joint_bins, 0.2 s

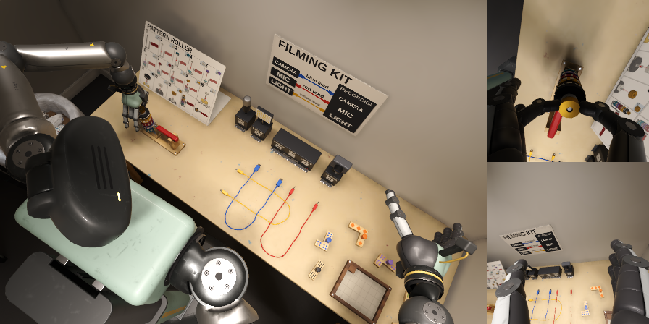R joints 88 133 -58 128 -42 20 -154, 399 -535 601, 92 9 -39, 2 -98 -20, 126, tips 0 -75 145, 23 74 147, 0 74 147, -23 74 147. L joints 92 68 -112 107 -71 -5 -42, 447 399 162, 0 0 -100, 98 19 0, 23, tips 0 24 129, 23 -79 145, 0 -17 130, -23 -77 145. Torso joints 859. Base. Camera 64 -264 1217, 36 17 -92, 52 -86 4

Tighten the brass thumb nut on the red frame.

128 128 128 128 128 128 128 255 128 128 128 128 128 128 128 128 128 128 128 128 133 127 121 128 131 130 96 17 128 127 127 128 130 128 128 128 128 128 128 128 128 128 128 128
